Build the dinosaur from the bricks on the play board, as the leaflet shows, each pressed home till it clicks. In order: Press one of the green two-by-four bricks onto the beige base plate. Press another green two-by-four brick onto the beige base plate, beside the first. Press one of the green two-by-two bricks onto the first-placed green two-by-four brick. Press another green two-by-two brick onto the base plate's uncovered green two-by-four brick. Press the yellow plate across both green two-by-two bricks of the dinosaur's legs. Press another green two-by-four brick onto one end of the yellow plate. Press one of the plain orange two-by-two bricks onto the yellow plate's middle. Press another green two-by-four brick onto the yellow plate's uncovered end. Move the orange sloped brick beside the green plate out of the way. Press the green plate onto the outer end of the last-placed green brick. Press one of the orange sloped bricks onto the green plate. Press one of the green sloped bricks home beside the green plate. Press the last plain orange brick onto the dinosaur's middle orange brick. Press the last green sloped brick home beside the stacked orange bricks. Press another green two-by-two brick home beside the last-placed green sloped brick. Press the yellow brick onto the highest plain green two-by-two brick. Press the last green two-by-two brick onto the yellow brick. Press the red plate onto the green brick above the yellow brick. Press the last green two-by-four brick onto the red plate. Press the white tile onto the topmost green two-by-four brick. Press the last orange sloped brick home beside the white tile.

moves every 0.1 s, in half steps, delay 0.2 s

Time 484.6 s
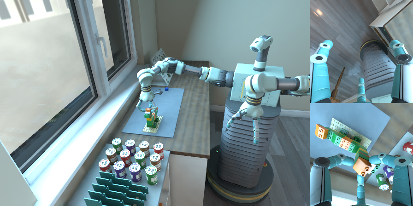C531 R483664508501600500472500404043t500472631i527513632m473514632e524610566 L603645427501600500411500545142t500582647i571459647m429459647e673594432

R502482501i500501500
R503470503
R504458501
R504456501
R504464501
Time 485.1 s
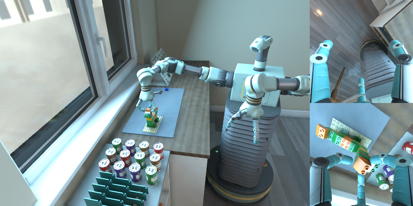C531 R483662508501600500472500404046t500469632i527515632m473515633e524609566 L603645427501600500411500545142t500582647i571459647m429459647e673594432

hold
hold
hold
hold
Rt500502500i496498500m504498500
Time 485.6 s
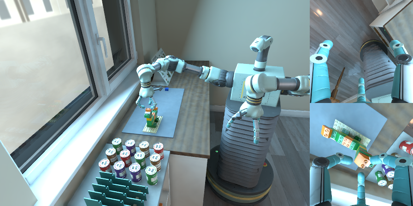C531 R483657508501600500472500404046t500469632i527515633m473515633e525606565 L603645427501600500411500545142t500582647i571459647m429459647e673594432

R503496500502500501500t500503500m505498500
Ri496498500m505498500
Rt500505500i496498500m505498500
R503494500t500505500i496498500m504497500
Ri496498500m504497500
R503494500t500503500i496498500m504497500
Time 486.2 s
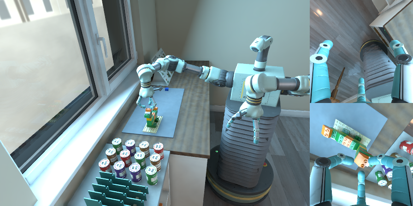C531 R483657508501600500472501404036t500473632i523513633m479513633e525606564 L603645427501600500411500545142t500582647i571459647m429459647e673594432

Rt500503500i496498500m505498500
R503494500t500503500i496497500m505498500
Rt500504500i496497500m505497500
R501494498t500504500i496497500m504497500
Rt500504500i495498500m505497500
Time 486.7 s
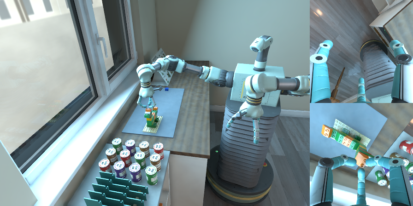C531 R483656508501600501472501404022t500479632i517510633m485509633e525606564 L603645427501600500411500545142t500582647i571459647m429459647e673594432

Rt500504500i495498500m505497500
Rt500504500i495498500m505497500
R503500503t500504500i496497500m505497500
R503504503t500505500i496497500m504497500
R503510503t500505500i495497500m503498499
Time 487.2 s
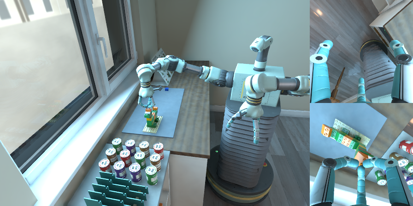C531 R482656507501600501472501404008t500485633i510506633m492505633e525605563 L603645427501600500411500545142t500582647i571459647m429459647e673594432

R504514501t500505500
R503514500t500505500
R504514501i498499498e494518498
R503518503t500503498i495497497m506498497
R503520503i494497496m506497496
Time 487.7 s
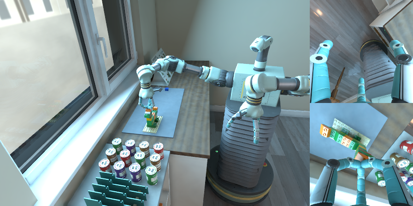C531 R482658507501600500472500404000t500491633i507504634m494503634e525606564 L603645427501600500411500545142t500582647i571459647m429459647e673594432

R502520504
hold
R502516504
Rt500502499m505499498
hold
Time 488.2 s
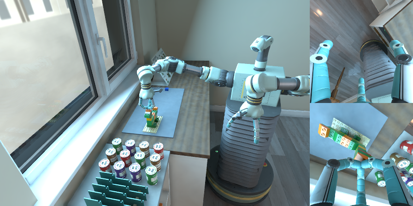C531 R482659507500600500472500404000t500492632i507503633m494502633e524608564 L603645427500600500411500545142t500582647i571459647m429459647e673594432

hold
R502506504t500502499
R502496504
R502486504m505500498
R505476504t500501499
R513466506
R529454508
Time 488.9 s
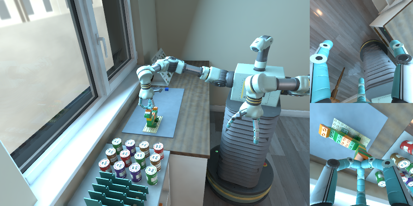C531 R482659507501600500472501404000t500491632i506503633m494503633e524608564 L603645427501600500411500545142t500582647i571459647m429459647e672594432

R555436514t500502499
R580422522i495497497
R597420527t500496500i501501499m499503499
R604428531t500485502i512507500m487510500
R589450527t500479500i518510499m482513499
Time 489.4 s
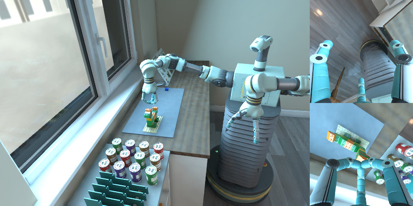C531 R490649509500600500472500404000t500491632i506504634m493503633e526604567 L603645427501600500411500545142t500582647i571459647m429459647e673594432

R569472520t500483500i518510500m482511500
R542494511m489506500
R523508506
R512510504
Rm500499500
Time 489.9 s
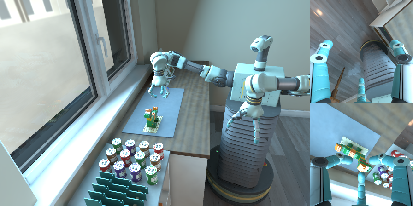C531 R503642513500600500472500404045t500469633i526514633m474516633e528602576 L603645427501600500411500545142t500582647i571459647m429459647e673594432

Rt500501500m500499500
hold
hold
hold
hold
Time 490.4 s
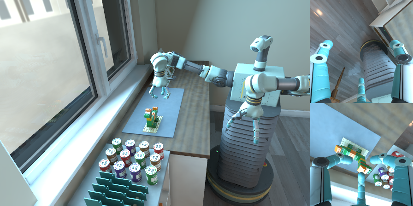C531 R504643514501600501472501404046t500469633i527515633m473516633e528604577 L603645427501600500411500545142t500582647i571459647m429459647e673594432

hold
hold
hold
hold
hold
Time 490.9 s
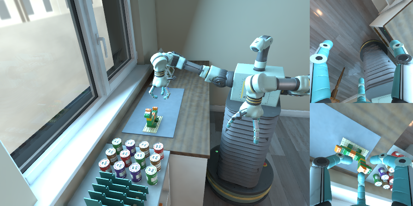C531 R504643514501600501472501404046t500469633i527515633m473516633e528604577 L603645427501600500411500545142t500582647i571459647m429459647e673594432

done
